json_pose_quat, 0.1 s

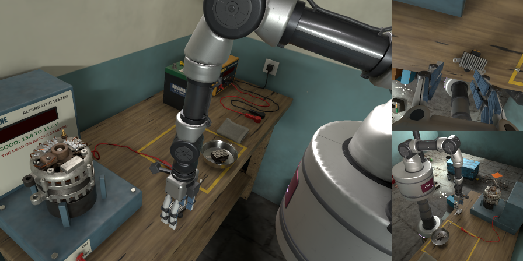R 416 114 59, 1 0 -100, -2 -100 0, 72. Camera 160 562 723, 38 -72 -58, -83 -54 12
{"arm": {"position": [0.416, 0.114, 0.059], "rotation": [0.002, 1.000, -0.010, 0.003], "gripper": 0.072}}

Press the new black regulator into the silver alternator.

{"arm": {"position": [0.433, 0.093, 0.060], "rotation": [0.000, 0.999, -0.043, 0.001]}}
